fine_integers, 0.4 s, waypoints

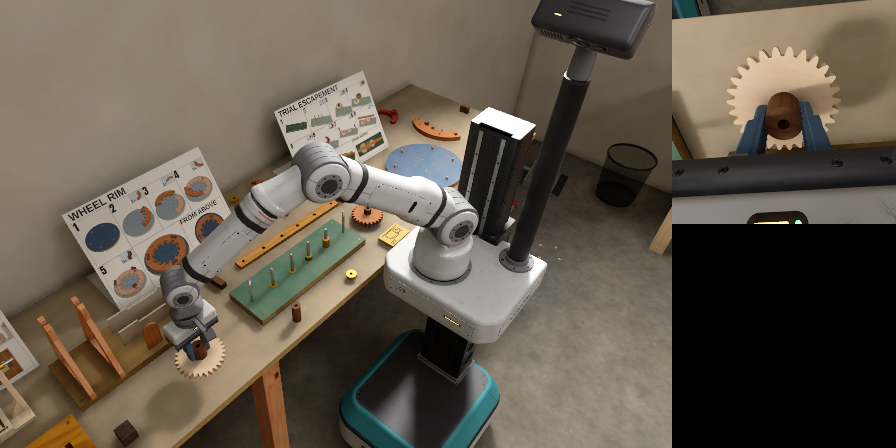R 639 -287 73, 0 -1 -100, 100 -2 0, 31. Base. Camera 964 420 1113, -56 -48 -67, -66 76 0
63895,-28674,7336,22405,21955,-46,3110,0,0,0

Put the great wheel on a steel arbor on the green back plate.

49135,-31680,13079,22185,22232,-32,14,-5,-1,1
